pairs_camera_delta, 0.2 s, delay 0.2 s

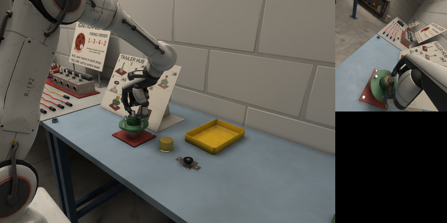R -131 19 984, -2 92 38, -67 -30 68, 21, tips 24 37 155, 24 96 156, 9 63 90, -14 60 80, -31 59 73. Camera 492, 2 -92 -39

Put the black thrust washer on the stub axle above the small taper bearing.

position x=+0 y=-13 z=-6 grip=+2 thumb thumb_x=+0 thumb_y=-2 thumb_z=+0 index index_x=+0 index_y=+2 index_z=+0 middle middle_x=+0 middle_y=-1 middle_z=+14 ring ring_x=+0 ring_y=-3 ring_z=+11 little little_x=+1 little_y=-3 little_z=+9
